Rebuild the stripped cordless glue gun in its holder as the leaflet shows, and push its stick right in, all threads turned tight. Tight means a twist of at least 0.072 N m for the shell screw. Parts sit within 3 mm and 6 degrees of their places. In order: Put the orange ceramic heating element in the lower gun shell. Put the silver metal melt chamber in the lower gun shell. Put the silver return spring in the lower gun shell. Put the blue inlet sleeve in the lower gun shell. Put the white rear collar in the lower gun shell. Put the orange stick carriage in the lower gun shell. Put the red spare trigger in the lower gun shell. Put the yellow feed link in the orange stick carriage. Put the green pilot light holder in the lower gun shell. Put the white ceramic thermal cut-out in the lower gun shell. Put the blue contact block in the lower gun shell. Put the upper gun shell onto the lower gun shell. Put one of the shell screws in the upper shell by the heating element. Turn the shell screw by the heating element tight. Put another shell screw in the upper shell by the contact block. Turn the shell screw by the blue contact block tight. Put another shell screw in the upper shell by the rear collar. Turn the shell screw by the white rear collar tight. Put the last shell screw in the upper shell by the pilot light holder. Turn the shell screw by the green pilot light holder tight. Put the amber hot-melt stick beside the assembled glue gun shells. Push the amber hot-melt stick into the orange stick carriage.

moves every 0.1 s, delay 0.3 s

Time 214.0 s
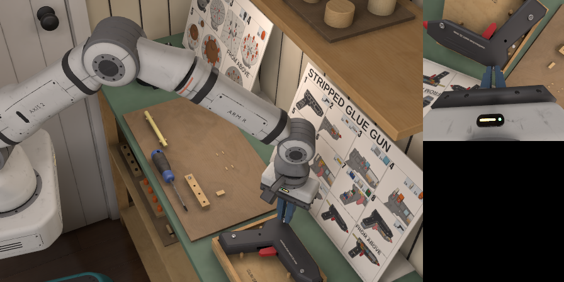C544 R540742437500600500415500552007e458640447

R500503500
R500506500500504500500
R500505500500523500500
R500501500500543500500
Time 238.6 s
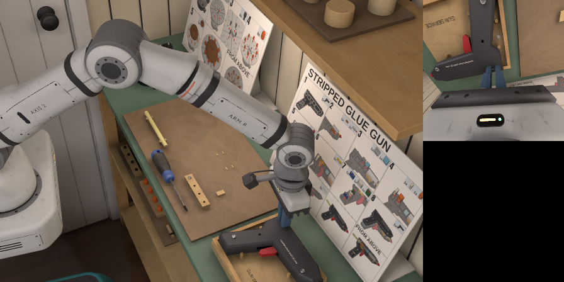C544 R540744437500600500489500599008e459641447

R500500500499560500500
R500500500500560500500
R500499500500559500500
R500499500500559500500
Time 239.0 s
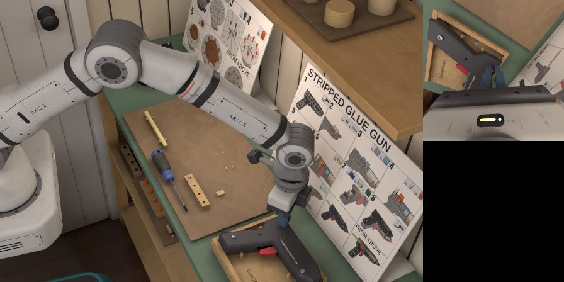C544 R540744437500600500567500575008e459641447

R500499500500560500500
R500499500500560500500
R500499500500560500500
R500499500499559500500
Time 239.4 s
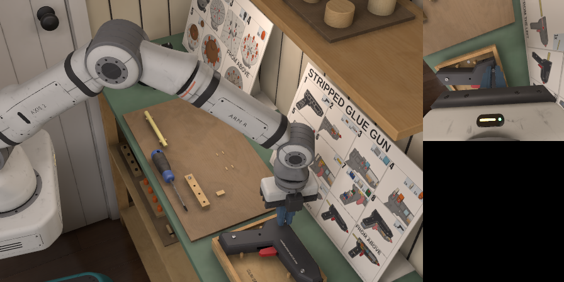C544 R541744437500600500600500491008e459641447

R500499500499559500500
R500499500500560500500
R499499500500556500500
R499499500500537500500
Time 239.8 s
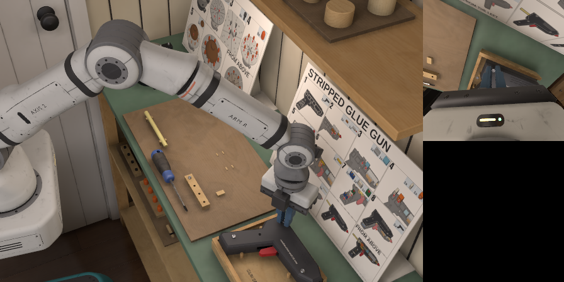C544 R541744437500600500568500427008e459641447

hold
R500500500
hold
hold
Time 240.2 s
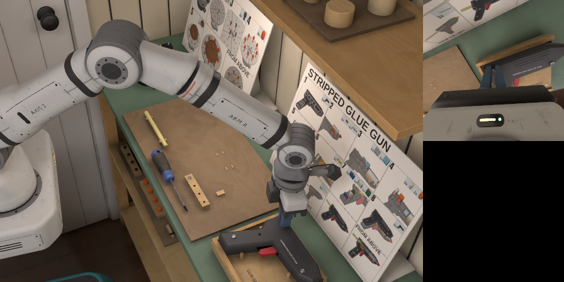C544 R540744437499600500511500401008e459641447

R500499500500500500510
R500499500500500500505
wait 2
R500500500500488499500
R500500500500466500500
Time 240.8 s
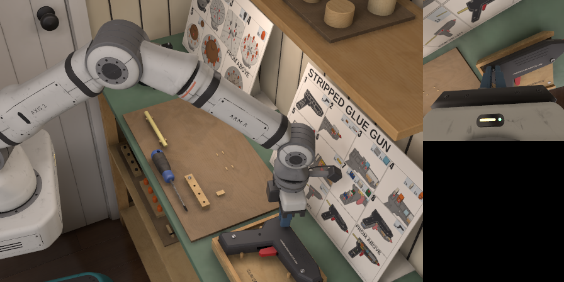C544 R541744437499600500511500401015e459641447

R499500500500448500500
R500500500500441500500
R500500500500440500500
R500499500500440500500
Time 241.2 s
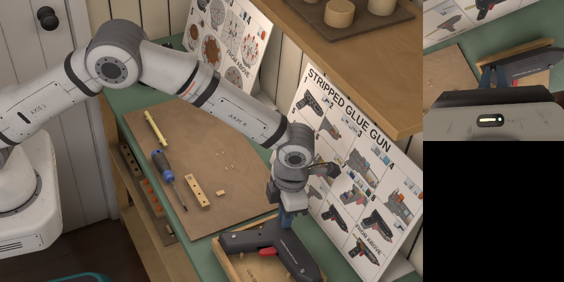C544 R541744437500600500540500408013e459641447

R500500500500440500500
R500500500501441500500
R499500499500441500500
R500500499500440500500
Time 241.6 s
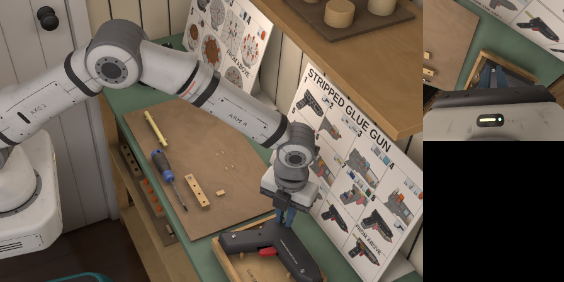C544 R541744437500600500595500468013e459641447

R500499500500440500500
R500499500500440501500
R500500500500441500500
R500500500500441500500
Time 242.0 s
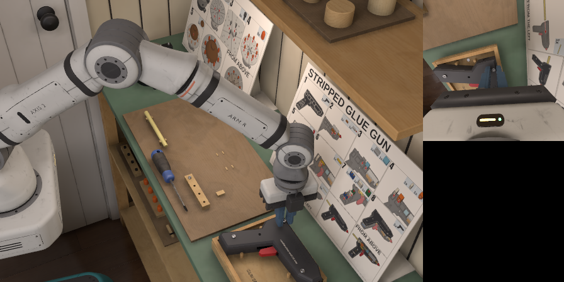C544 R541744437500600500587500548013e459641447

R499500500500440500500
R499499500500440500500
R500500500500440500500
R500500500500441500500
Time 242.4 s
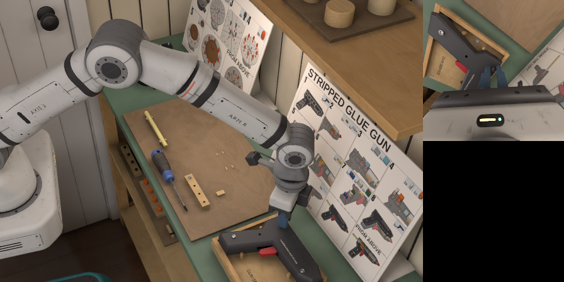C544 R541744437500600500524500597013e459641447

R500500500500441500500
R500499500500440500500
R500499500500440500500
R500500500500440500500
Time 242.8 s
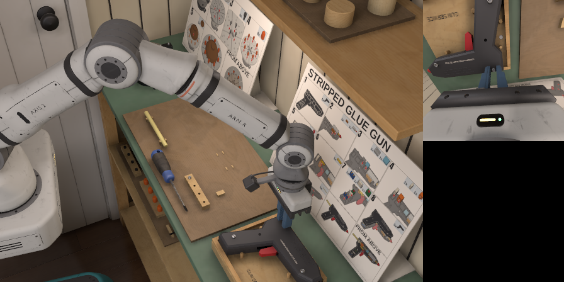C544 R540745437500600500444500583013e459641447

R500500500500441500500
R500500500500441500500
R499500500500440500500
R499500500500440500500
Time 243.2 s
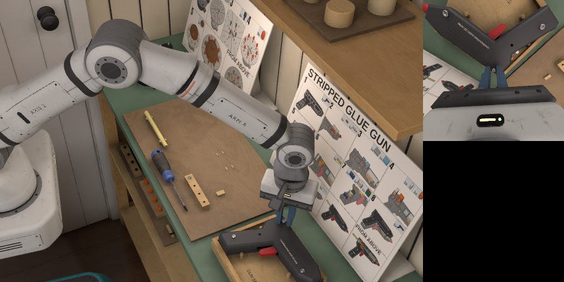C544 R541744437500600500401500514013e459641447

R500499500500440500500
R500499500500441500500
R500500500500453500500
R500500500500475500500
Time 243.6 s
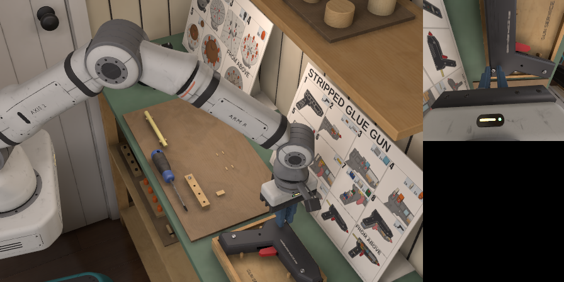C544 R540744437500600500430500428013e459641447

hold
hold
R499500500500500500500
hold
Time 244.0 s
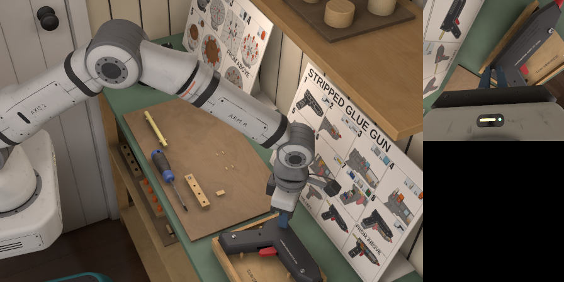C544 R541744437500600500466500406013e459641447

hold
R500499500500500500487
hold
hold
R500500500
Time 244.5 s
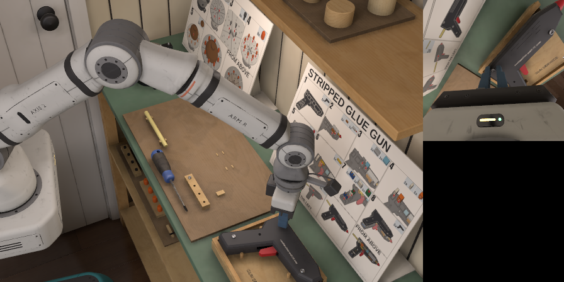C544 R540744437500600500467500406013e459641447

R500500500500504500500
R500500500500523500500
R500500500500545500500
R500500500500557500500
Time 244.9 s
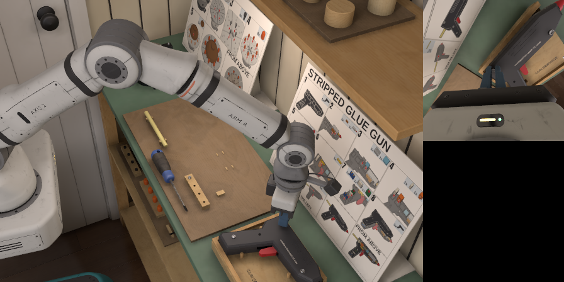C544 R540744437500600500466500406007e459641447

R500500500500559500500
R500500500500560500500
R500500500500560500500
R500500500500560500500
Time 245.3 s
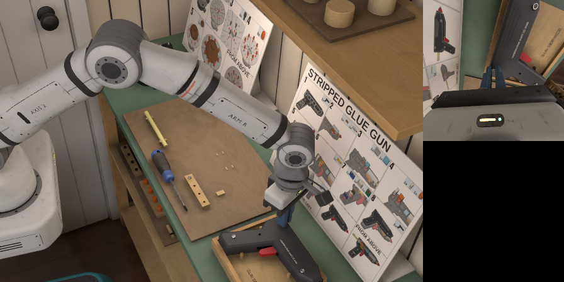C544 R540744437500600500418500442007e459641447

R500500500499559500500
R500500500499559500500
R500500500500560500500
R500500500500560500500
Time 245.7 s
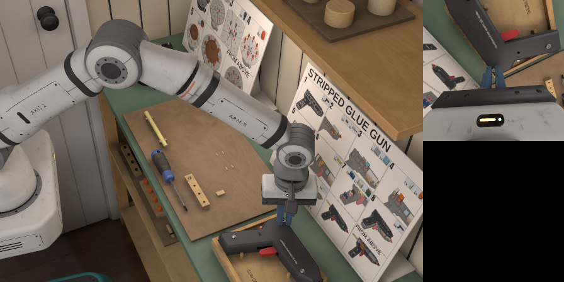C544 R540744437500600500402500522007e459641447

R500500500500560500500
R500500500500559500500
R500500500500559500500
R500500500500560500500
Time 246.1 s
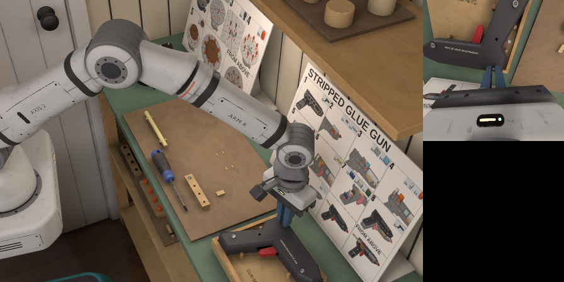C544 R540744437500600500450500587007e459641447

R500500500500560500500
R500500500500560500500
R500500500499560500500
R500500500499560500500
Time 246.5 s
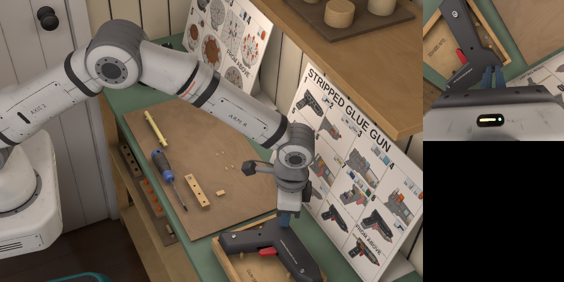C544 R540744437500600500531500595007e459641447

R500500500500559500500
R500500500500559500500
R500500500500560500500
R500500500500560500500
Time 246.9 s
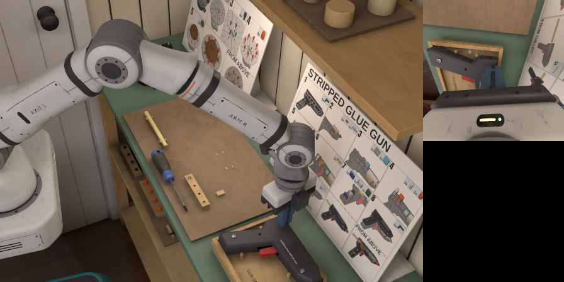C544 R541744437500600500591500541007e459641447

R500500500500560500500
R500500500499560500500
R499500500499560500500
R499500500500560500500
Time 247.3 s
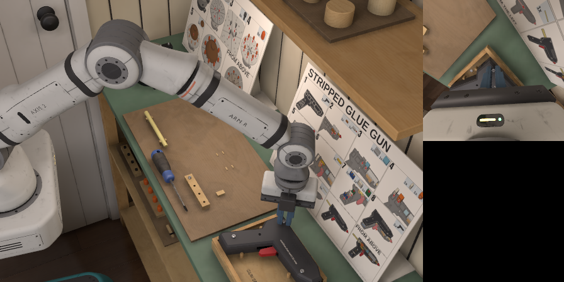C544 R541744437500600500592501461007e459641447

R499500500500557500500
R500500500500537500500
R500500500500516500500
R500500500500503500500
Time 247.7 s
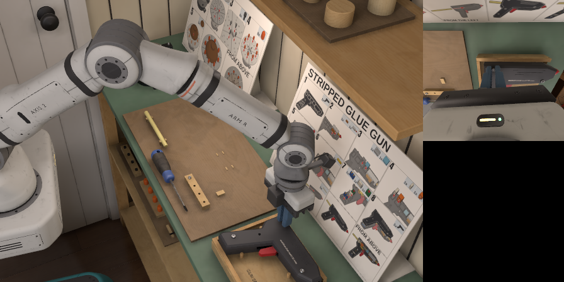C544 R540744437500600500533500406007e459641447

hold
hold
R500500500500500500510
R500500500500500500507
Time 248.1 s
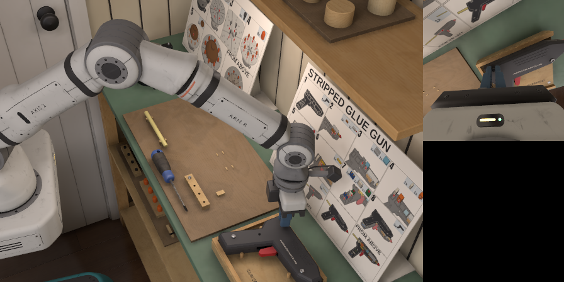C544 R540744437500600500511500401007e459641447

hold
hold
hold
hold
hold
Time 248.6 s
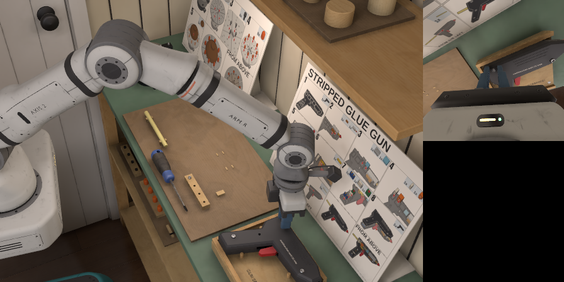C544 R541744437500600500511500401014e459641447

hold
R497492502500493500500
R492485506500484500504
R485486512500469500500
R479494516500457500500
R476499518500449500500
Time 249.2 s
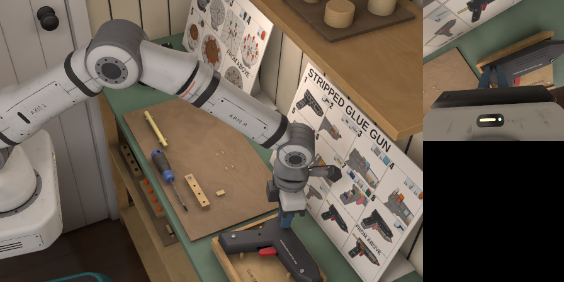C544 R540743438500600500517500401014e458639448

R475499519500447500500
R475498520500446500500
R475498519501446501500
R475499519501446501500
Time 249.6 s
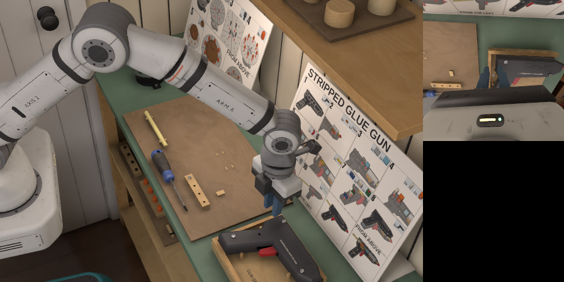C544 R530740445500600500576500435018e451632451

R474499519500446500500
R474499520500446500500
R475498520500446500500
R475499519500446501500
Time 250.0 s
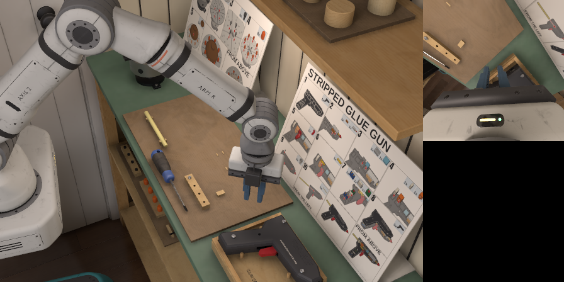C544 R521740452500600500600500496018e445626455

R475499519500446501500
R474499519500446501500
R475498519501446500500
R475499519501446500500
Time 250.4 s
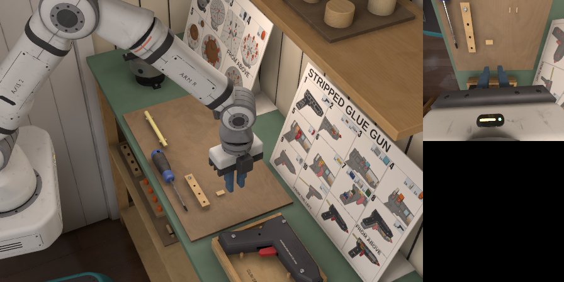C544 R511739460500600499575500566018e438621459

R475500520500446501500
R475506520500446501500
R475511519500446500500
R476517517500449500500
